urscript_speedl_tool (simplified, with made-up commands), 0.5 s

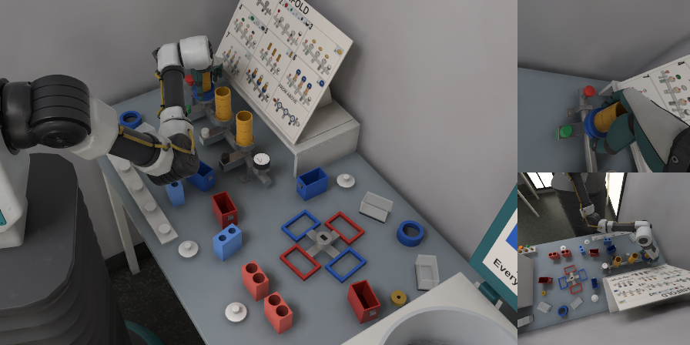R -151 1077 1290, 1 100 -1, 9 0 100, 64, tips 15 8 124, 21 86 125, 4 86 125, -12 86 122, -28 89 109. Base. Camera 1186, 0 74 67, 100 0 0

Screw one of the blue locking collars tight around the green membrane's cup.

speedl(in_tool([-0.001, 0.000, 0.000, 0.00, -0.01, -1.64]), a=5)
rq_move(87)
set_thumb([0.000, 0.000, 0.000])
set_index([0.000, 0.000, 0.000])
set_middle([0.000, 0.000, 0.000])
set_ring([0.000, 0.000, 0.000])
set_little([0.000, 0.000, 0.000])
set_base([0.000, 0.000, 0.000])
